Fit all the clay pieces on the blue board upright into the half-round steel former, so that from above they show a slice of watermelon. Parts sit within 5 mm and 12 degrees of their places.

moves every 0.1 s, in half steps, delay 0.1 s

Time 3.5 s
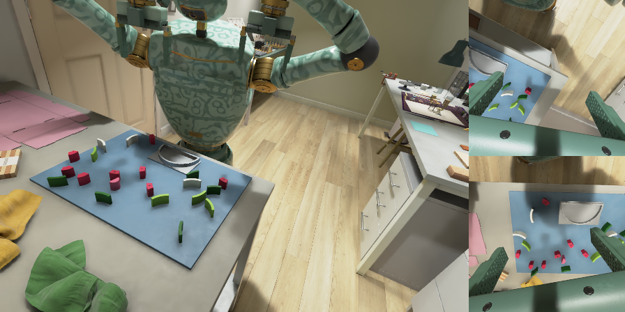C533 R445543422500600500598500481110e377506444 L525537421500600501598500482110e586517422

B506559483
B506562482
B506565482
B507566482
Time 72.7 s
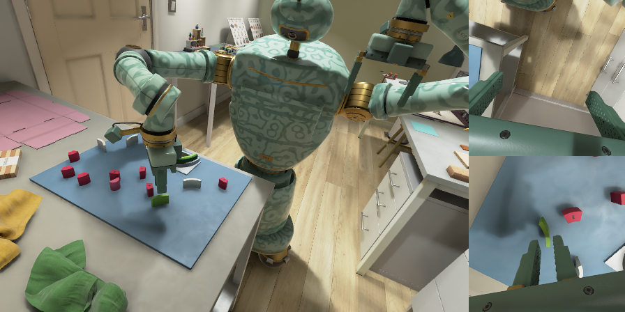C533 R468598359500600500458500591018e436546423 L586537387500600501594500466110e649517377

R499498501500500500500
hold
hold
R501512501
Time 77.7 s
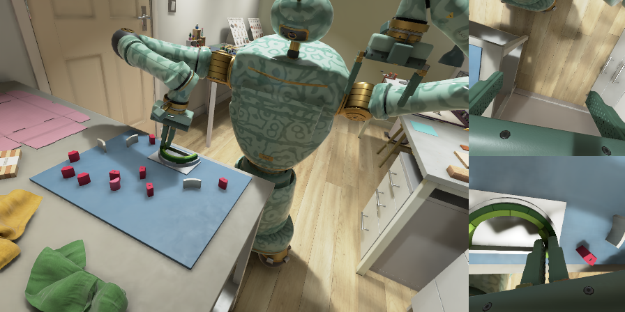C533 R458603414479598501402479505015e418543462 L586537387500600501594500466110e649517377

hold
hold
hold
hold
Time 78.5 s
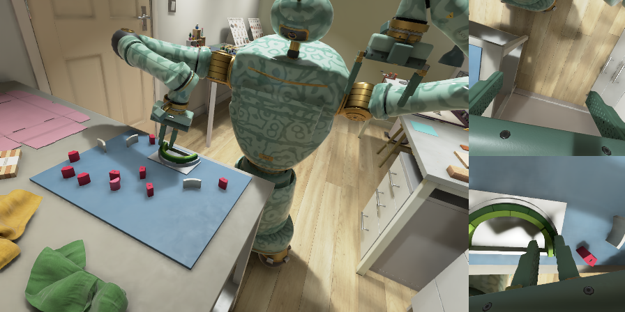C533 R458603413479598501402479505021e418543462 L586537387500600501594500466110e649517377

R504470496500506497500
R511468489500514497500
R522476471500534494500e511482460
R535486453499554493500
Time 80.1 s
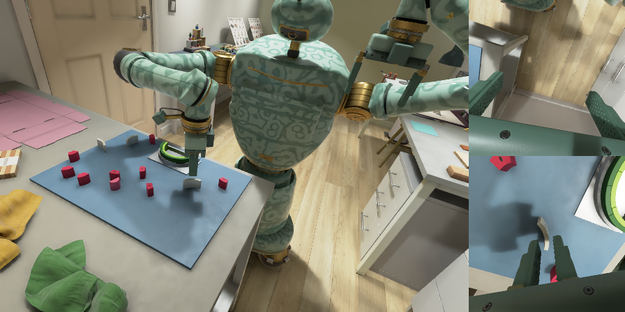C533 R484598377500600500485500599018e432549427 L586537387500600501594500466110e649517377

hold
hold
R499510501
R499522501
R500526503
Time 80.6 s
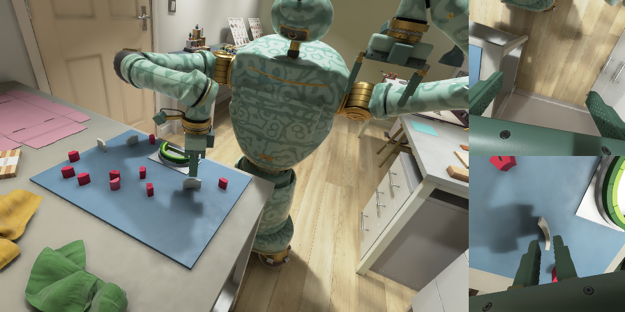C533 R484599377500600500486500599018e433550426 L586537387500600501594500466110e649517377

R501522501
R501518501
R500512500
hold
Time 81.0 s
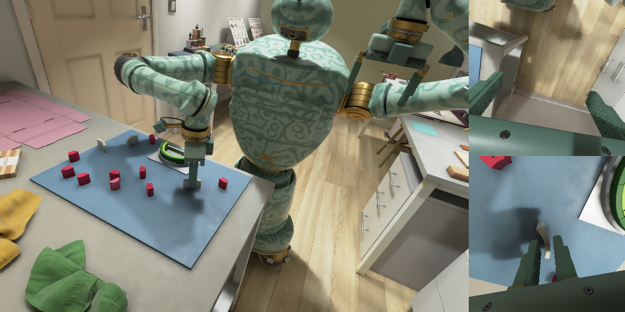C533 R484604377500600500486500599018e433553426 L586537387500600501594500466110e649517377

hold
R501498501500500500489
hold
hold
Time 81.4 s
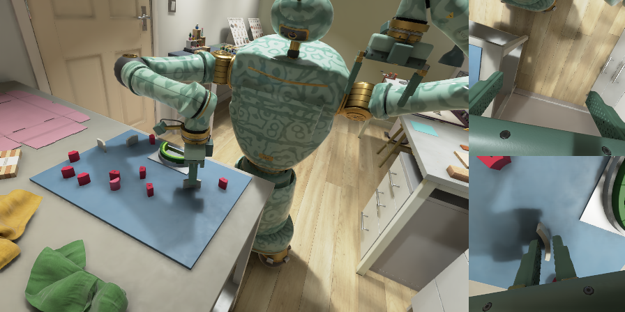C533 R484605377500600500486500599007e433553426 L586537387500600501594500466110e649517377

hold
R499500501500500500497
hold
hold
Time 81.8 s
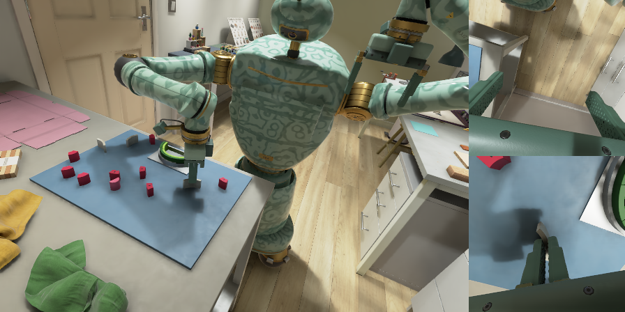C533 R484605377500600500486499599006e433553427 L586537387500600501594500466110e649517377

hold
R501488501500498500500
R499474504500496500500
R493458516501484501500
R485450527504468501500
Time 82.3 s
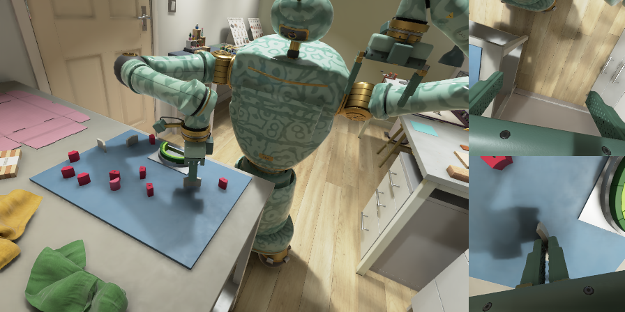C533 R484602377500600501485499599006e432551427 L586537387500600501594500466110e649517377

R475456543507448501500
R467468551510432504500
R462482558510426507500
R462494558509424508500
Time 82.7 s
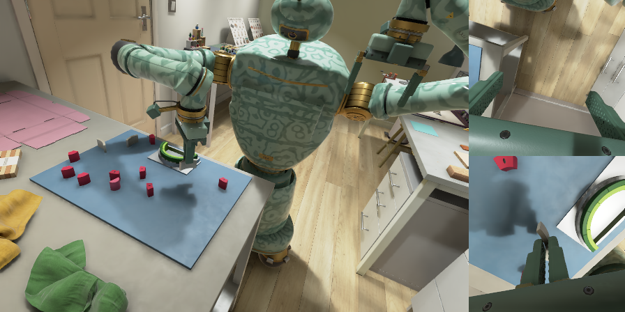C533 R479593386497600505451494587006e429543433 L586537387500600501594500466110e649517377

R462500558509424508500
R461500557507426510500
R462500556504426510500
R462500556504424510500
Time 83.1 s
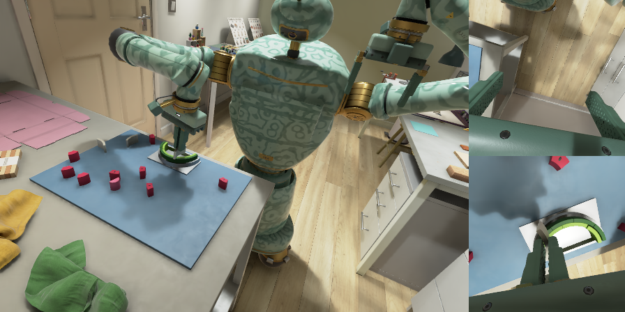C533 R471593398488599506413486546006e424538443 L586537387500600501594500466110e649517377

R464502551503428511500
R467502546503436511500
R478502531501454507500
R487502519501474504500
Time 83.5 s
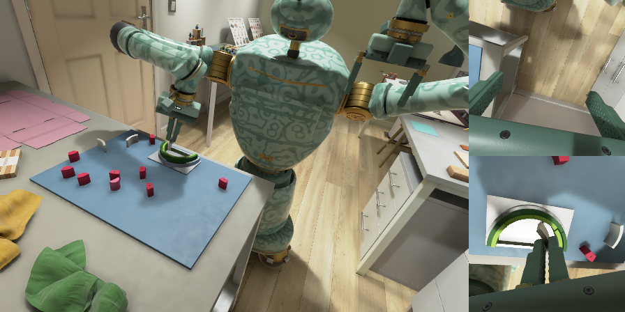C533 R463594409479598499402479495006e420536456 L586537387500600501594500466110e649517377

R496500507500490503500
hold
hold
hold
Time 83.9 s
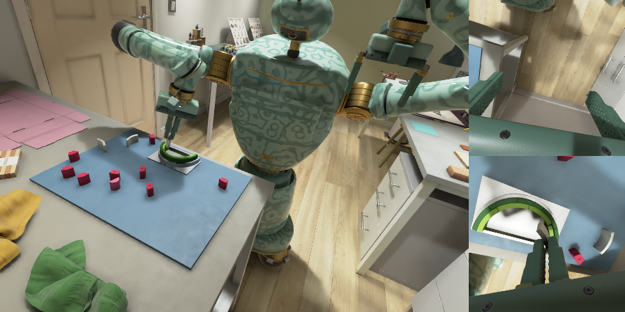C533 R461594411477597496404477484006e419537460 L586537387500600501594500466110e649517377

R500504503
R500510503
R500514500
R500518500
R499522501500502500500
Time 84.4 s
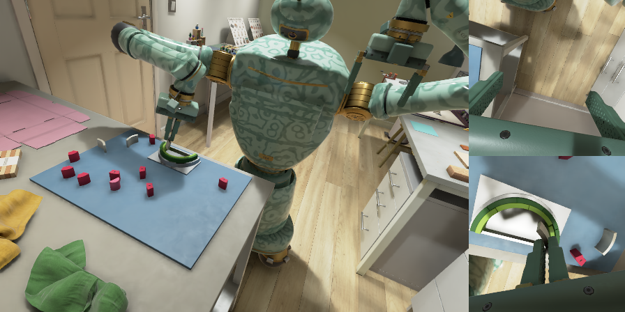C533 R461596412477597497404477484006e419538459 L586537387500600501594500466110e649517377

R499522501
R496518501500504500500
R497516503500506500500
R497510503500506500500
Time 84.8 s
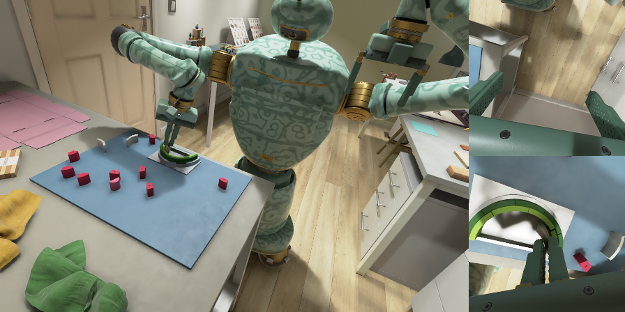C533 R461601412477597497404477486006e419540459 L586537387500600501594500466110e649517377

R499506501500504500500
R499504501
hold
R500500500499502499500
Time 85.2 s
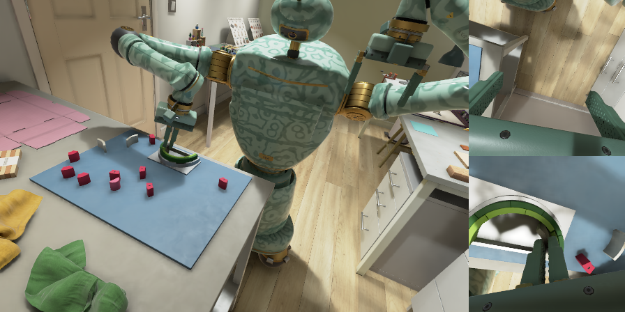C533 R460603412477597498403477489006e418541459 L586537387500600501594500466110e649517377

R500500500500502500516
R499500501500500500500
hold
R501498501
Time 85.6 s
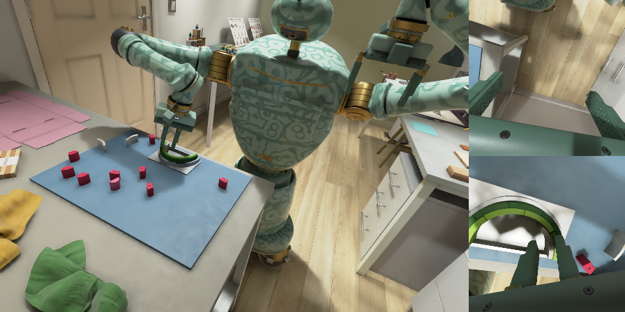C533 R460603412477597498403477489022e418541459 L586537387500600501594500466110e649517377

hold
hold
hold
R500492500
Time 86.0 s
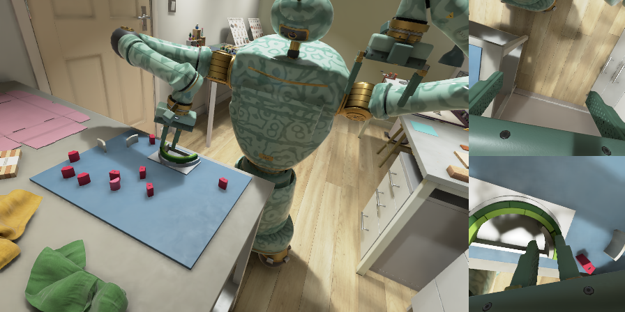C533 R460603412477597498403477489022e418541459 L586537387500600501594500466110e649517377

R499482501500502500496
R493474504500504500500
R480470509500510497500
R455478517501522490500
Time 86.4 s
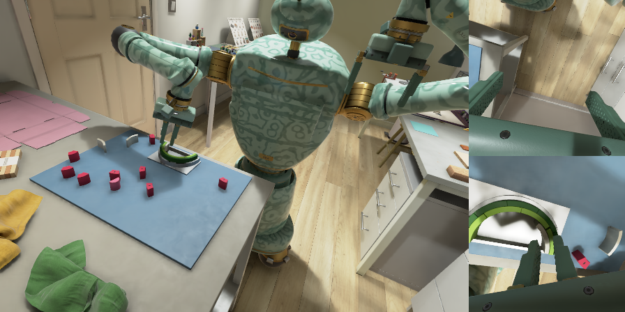C533 R459599412478597498403477491018e418540460 L586537387500600501594500466110e649517377

R431488525500534486500
R415498529498542482500
R411502531497546480500
R415504529497544483500
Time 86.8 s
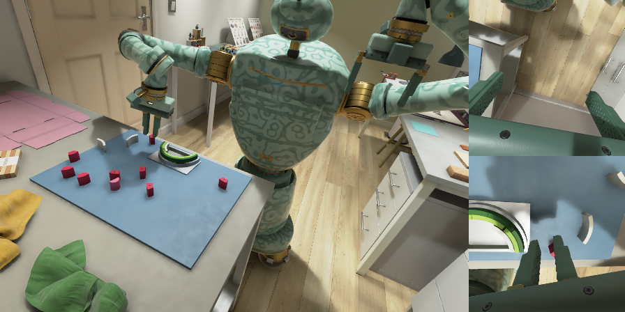C533 R444597417490599502402490517018e416544477 L586537387500600501594500466110e649517377

R422506525496540487500
R446506518497528492500
R470504510499516496500
R487500504499506499500
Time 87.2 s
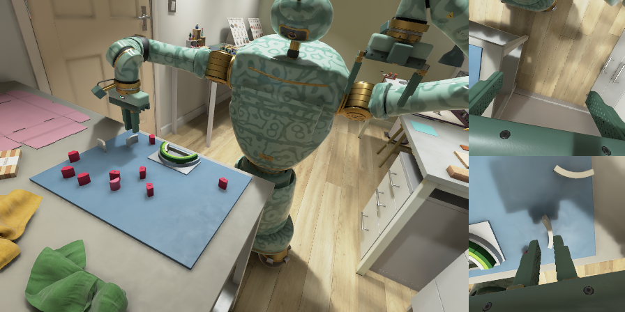C533 R430598422500600501409500541018e418550491 L586537387500600501594500466110e649517377

hold
hold
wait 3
R501500499
hold
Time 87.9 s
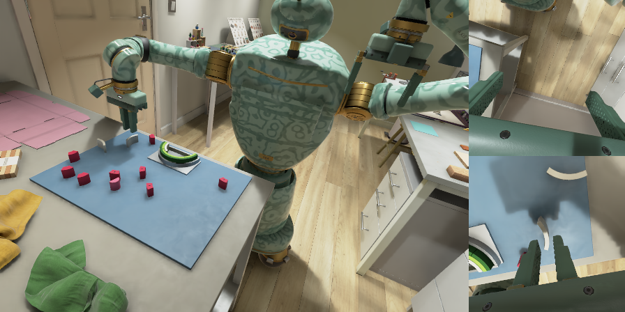C533 R429598422501600500410501543018e418551493 L586537387500600501594500466110e649517377

hold
hold
R501510501
R501520501
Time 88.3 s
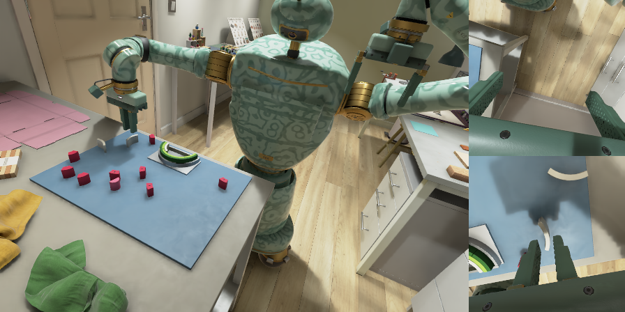C533 R429599422501600500410500543018e418551492 L586537387500600501594500466110e649517377

R500524503
R499524501
R500518500
R501512501
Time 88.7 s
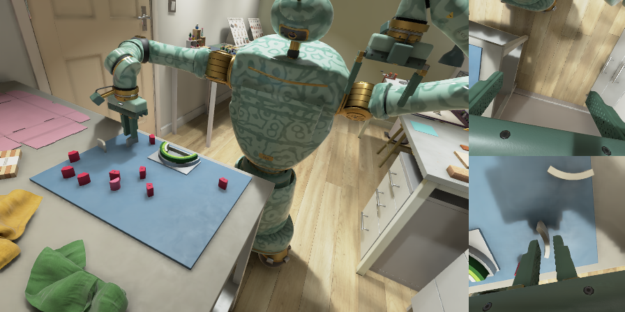C533 R429604422501600500410500543018e418552493 L586537387500600501594500466110e649517377

hold
hold
R500498500500500500489
hold
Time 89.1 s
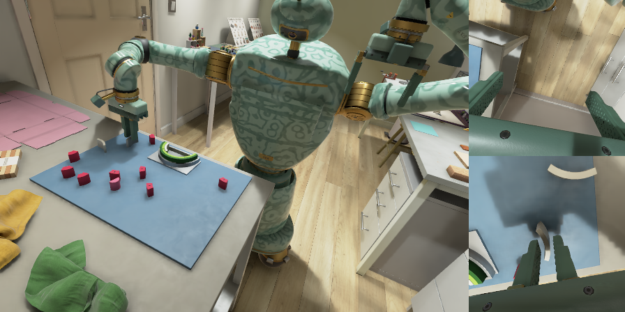C533 R429605422501600500410500543018e418552493 L586537387500600501594500466110e649517377

hold
hold
hold
R500500500500500500497
hold
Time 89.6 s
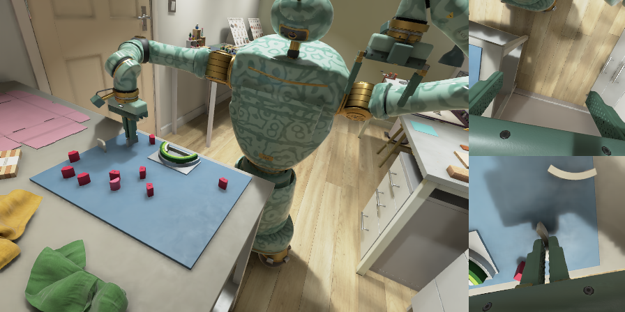C533 R429605422501600500410500543007e418552493 L586537387500600501594500466110e649517377

hold
R501488501
R500474503
R501458501
R503450500499498501500
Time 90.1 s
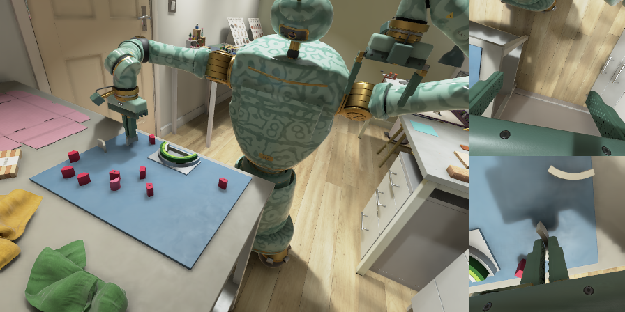C533 R429602422501600500410500543006e418551493 L586537387500600501594500466110e649517377

R510458496500488503500
R520468491501474504500
R534482486503456506500
R546494481501440507500e494478463
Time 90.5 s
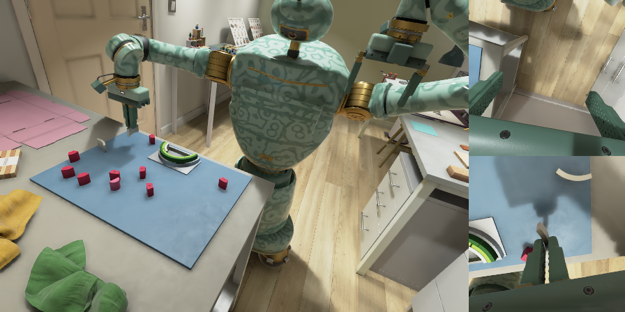C533 R431594421499600500406499534006e418549490 L586537387500600501594500466110e649517377

R554500477502432510500e494474460
R554498477500430508500e495474456
R554500477500430508500
R553500474497430509500
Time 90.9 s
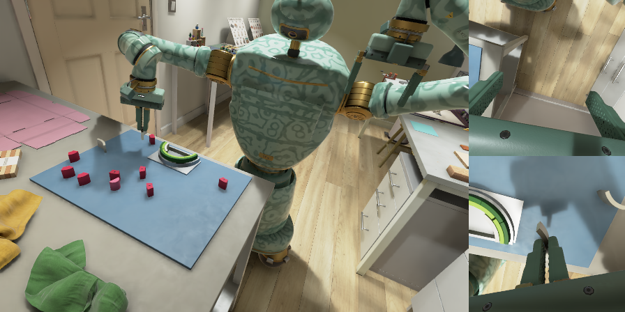C533 R442593416492600499401492486006e417544482 L587537387500600501594500466110e649517377

R555498475496430507500
R556498474494430506500
R555502473494432506500
R556502474492432506500
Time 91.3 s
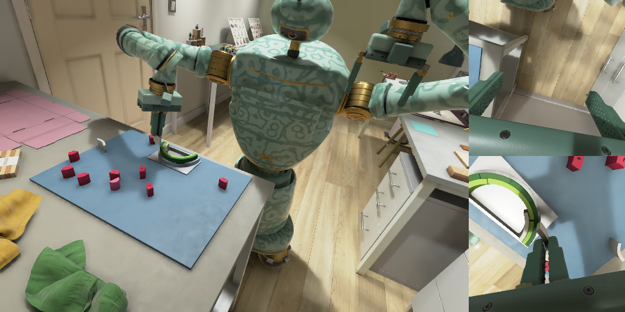C533 R454593411488599491422485439006e417541473 L586537387500600501594500466110e649517377

R555502475490434504500e507488467
R549504478492440503500e507484473
R535502484496458501500e503490483
R520500491497476500500e501500490
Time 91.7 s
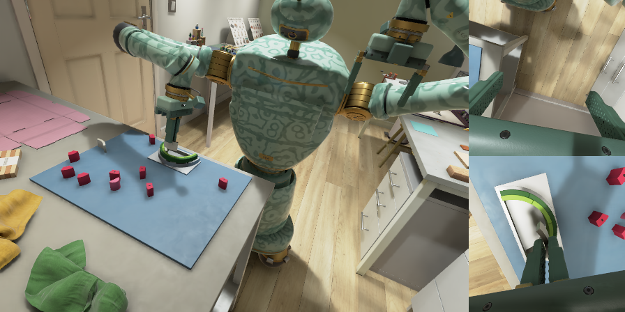C533 R465594405491598480461478410006e418538465 L586537387500600501594500466110e649517377

R508500497
hold
hold
hold
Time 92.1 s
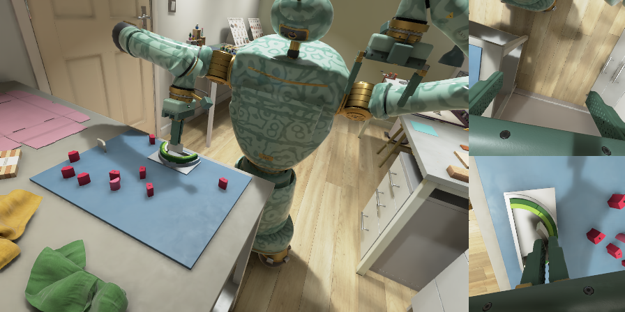C533 R468594404493597478471477407006e418538463 L586537387500600501594500466110e649517377

hold
hold
R499500501
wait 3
R499502501
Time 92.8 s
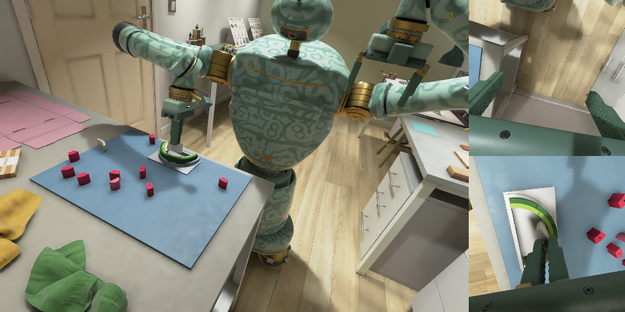C533 R467594404493597478471477407006e418538464 L586537387500600501594500466110e649517377

R499508501497500500500
R500514500
R500518500
R499522501500504500500
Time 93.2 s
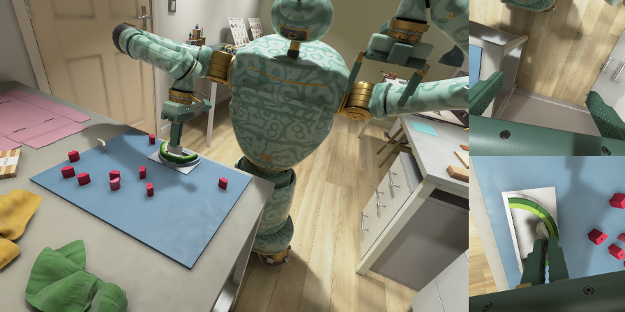C533 R467597404493597477471476407006e418539464 L586537387500600501594500466110e649517377

R496522501500510500500
R496520501500516500500
R494514500499518501500
R496510501500514500500
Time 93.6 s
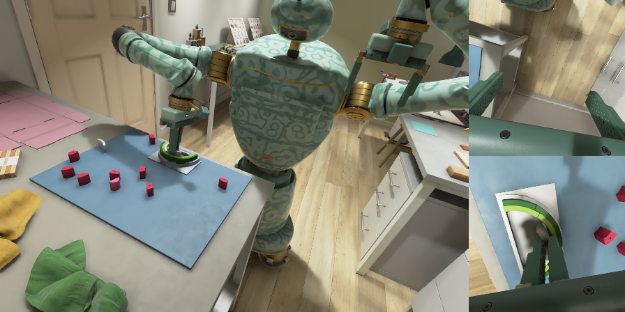C533 R466601404491597478463476410006e418541463 L586537387500600501594500466110e649517377

R499508501500508500500
hold
R500502500500500500516
R499500501500500500500
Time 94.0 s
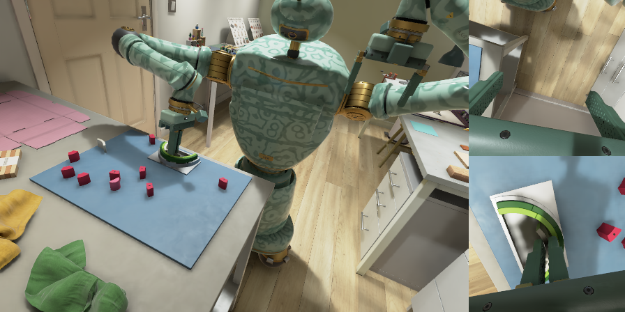C533 R466603404490597478459476412006e418542462 L586537387500600501594500466110e649517377

hold
hold
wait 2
R500490500
R500480500500500500496
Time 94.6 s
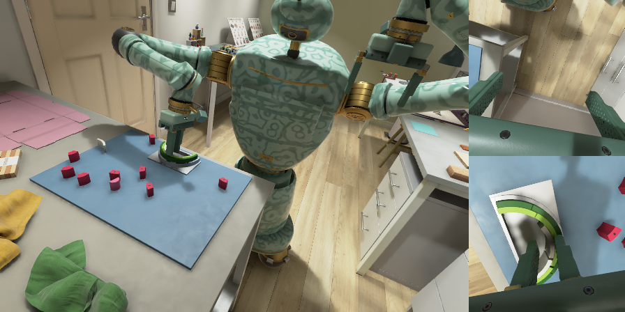C533 R466603404490597479458476412022e418542463 L586537387500600501594500466110e649517377

R490470502501502499500
R475464503504504499500
R441474509507510499500
R408486514510514496500
